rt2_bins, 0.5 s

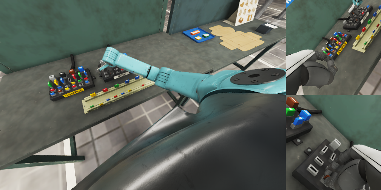R 633 -166 61, 8 -1 -100, 98 -16 8, 0, tips 16 39 123, 25 52 125, 9 54 124. L 364 303 238, 0 0 -100, -91 42 0, 0, tips 33 -78 95, 29 -110 121, 6 -40 64. Base. Camera 110 -42 528, 43 -33 -84, -61 -80 0

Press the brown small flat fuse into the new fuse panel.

0 126 127 116 128 128 128 255 128 128 128 128 128 128 128 128 128 128 128 128 128 128 128 255 128 128 128 128 128 128 128 128 128 128 128 128
